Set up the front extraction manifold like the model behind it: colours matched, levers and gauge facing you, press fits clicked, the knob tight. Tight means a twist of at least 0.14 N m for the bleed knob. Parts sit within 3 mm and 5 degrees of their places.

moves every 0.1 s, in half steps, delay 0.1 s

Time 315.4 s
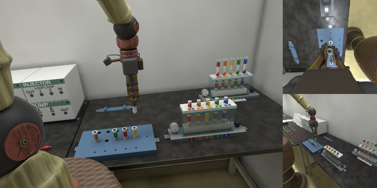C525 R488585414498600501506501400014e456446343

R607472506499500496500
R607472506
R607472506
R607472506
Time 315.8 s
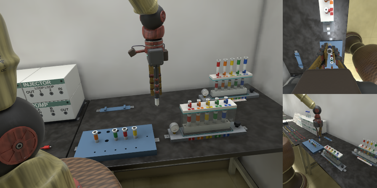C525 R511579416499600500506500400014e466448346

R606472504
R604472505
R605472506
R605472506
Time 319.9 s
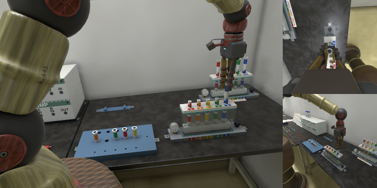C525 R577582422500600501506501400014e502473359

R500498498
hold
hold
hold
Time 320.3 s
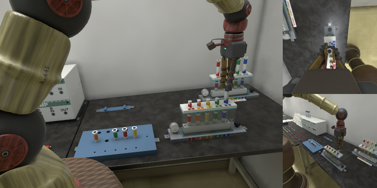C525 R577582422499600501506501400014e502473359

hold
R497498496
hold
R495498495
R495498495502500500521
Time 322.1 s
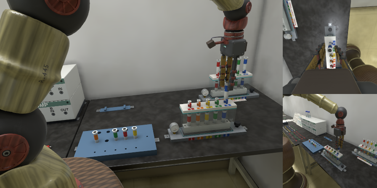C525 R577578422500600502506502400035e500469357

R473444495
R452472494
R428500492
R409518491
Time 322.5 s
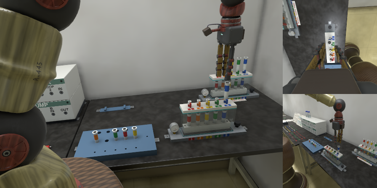C525 R569569421500600502506502400035e493462355

R399528489
R397530489
R397532489498500502500
R398532487
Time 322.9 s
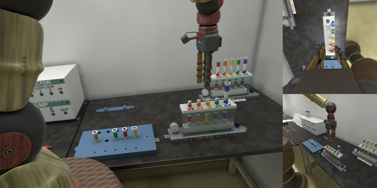C525 R548576419501600502506502400035e481455352

R399530489
R397530489
R395530490
R397530489
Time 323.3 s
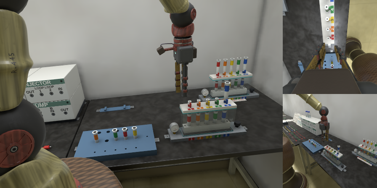C525 R526583417500600501506501400035e471452350

R397530489
R396530487
R397530489
R397530489
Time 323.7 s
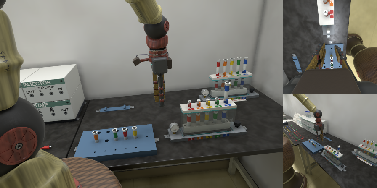C525 R503591415501600501506501400035e462450348

R397530489
R397532489
R399532491
R399530491498500502500
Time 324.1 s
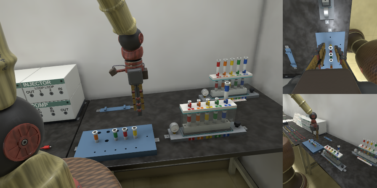C525 R481598413501600501506500400035e454450349

R405528490
R417526492
R438528492
R461528495
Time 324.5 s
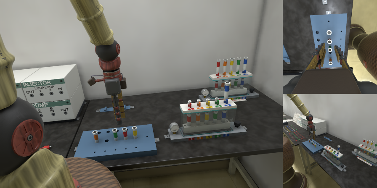C525 R462605411501600499506499400035e447451352

R481526495
R496520499
hold
R500500498
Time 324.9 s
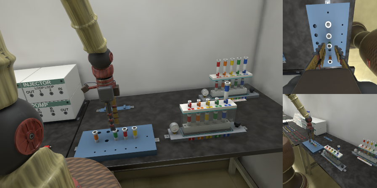C525 R458611411500600499506499400035e447454355

R500496498
hold
hold
hold
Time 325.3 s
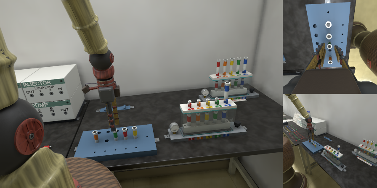C525 R458611411500600500506500400035e447453355

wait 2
R500510498
R500526498502500500500
R500538498
R500540500
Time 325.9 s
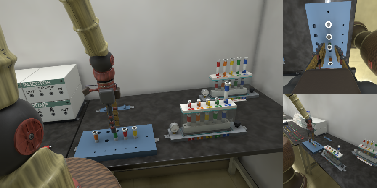C525 R458615411500600500506500400035e448456358

R500532498
R497522496
hold
R500498498
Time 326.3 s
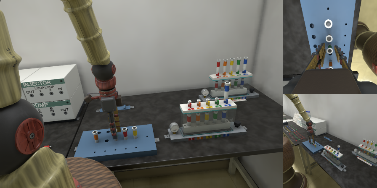C525 R458622411500600500506500400035e449460362

R500496498
R500498498500500500472
hold
hold
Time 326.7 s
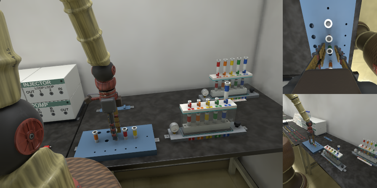C525 R458622411500600500506500400035e449460362

hold
hold
hold
hold
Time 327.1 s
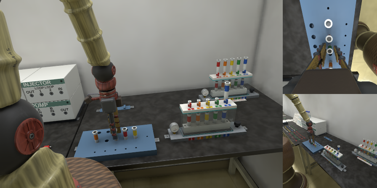C525 R458622411500600500506500400021e449460362

hold
hold
hold
hold
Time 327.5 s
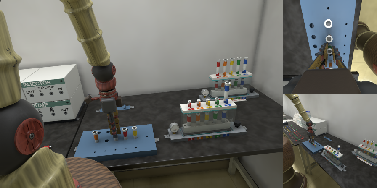C525 R458622411500600500506500400014e449460362

hold
R500480498
R500462498
R499434496
R499412496
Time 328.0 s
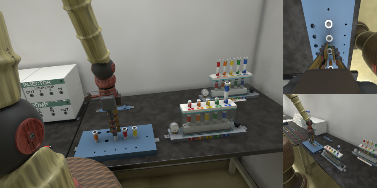C525 R459617411500600500506500400014e448455357

R504396497
R512394498
R535402500
R560416504
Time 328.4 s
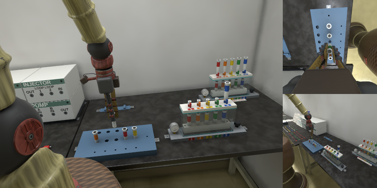C525 R460595411500600501506501400014e446445342

R582440506
R597460508
R605474506
R607478506
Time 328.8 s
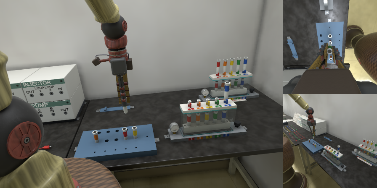C525 R478584413499600501506501400014e452444341

R605480506
R604480505
R605480506
R605480506
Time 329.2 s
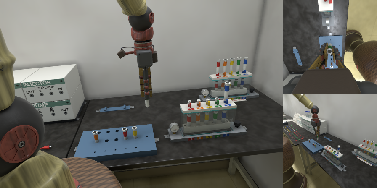C525 R501580415499600500506501400014e461446344

R605482506
R605480506
R604480505
R604480505
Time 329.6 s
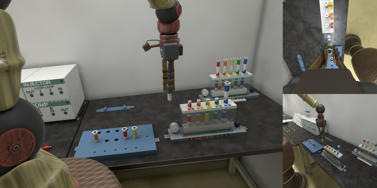C525 R524576417499600500506500400013e472450348

R603480507
R603480507502500498500
R602480505
R598482506
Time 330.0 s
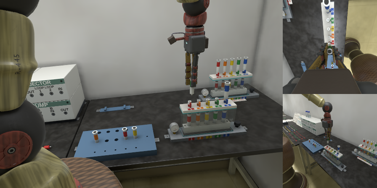C525 R546573419499600501506501400013e484456352

R588488505
R574498504
R549516502
R528530499
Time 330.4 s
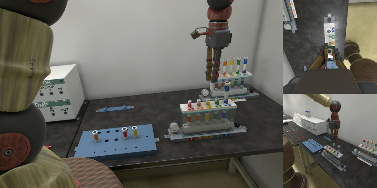C525 R565572421499600501506501400013e493463356

R510530498
R502520498
hold
hold
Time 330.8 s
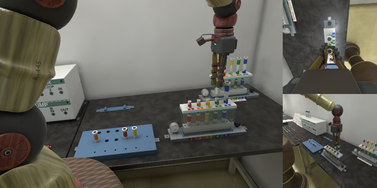C525 R567578421499600501506501400013e495466357

hold
hold
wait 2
R498500498
R497502496
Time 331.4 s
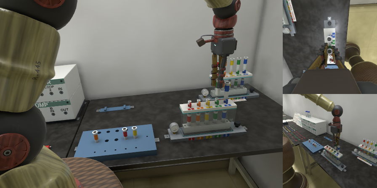C525 R567578421499600501506501400013e495466357

R497506496500500498500
R497506496
R498508498
R498508498
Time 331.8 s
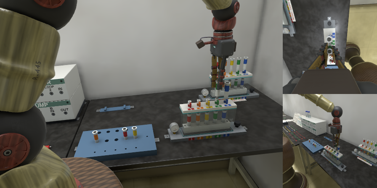C525 R567580421500600501506501400013e495466357

R500508498
R497510496
R497512496
R497516496
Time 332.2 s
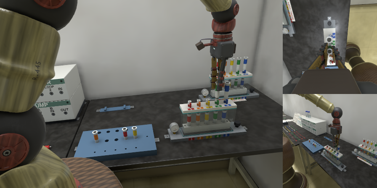C525 R567582422500600501506501400013e496467358

R498518498
R498522498
R497518496
R499496496
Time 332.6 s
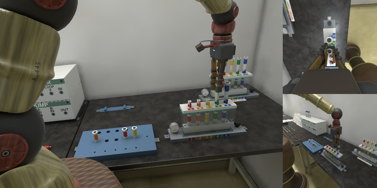C525 R567583422500600501506501400013e496468358

hold
hold
hold
hold
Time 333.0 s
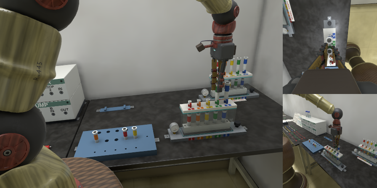C525 R567583422500600501506501400013e496467358

R497498496
hold
R495498497
R495498497500500500521
hold
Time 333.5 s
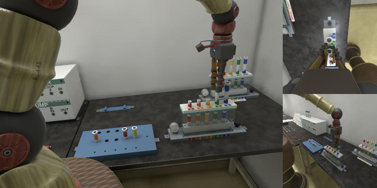C525 R567583422501600501506501400013e496467358

hold
hold
hold
hold
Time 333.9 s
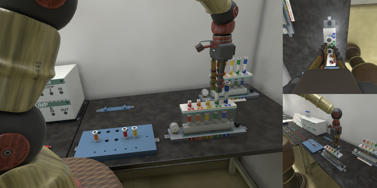C525 R567583421500600501506501400023e496467358

hold
hold
hold
hold
R499482496
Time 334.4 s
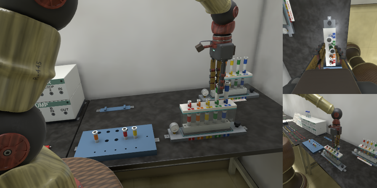C525 R567583422500600501506501400034e496467358

R497464496
R498438498
R491426497
R479434495
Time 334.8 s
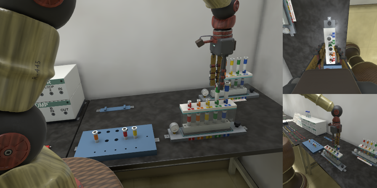C525 R567574421500600501506501400035e493463355

R460462493
R438496492
R421520491
R409534489
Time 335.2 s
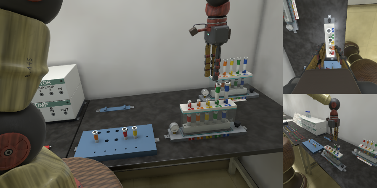C525 R557569420501600501506501400035e485457352

R405538488500500502500
R404542486
R407542488
R405542488
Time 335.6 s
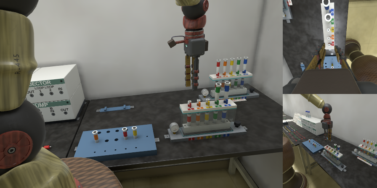C525 R536579418501600501506501400035e476453350

R403540488
R403540488
R405542488
R405542488
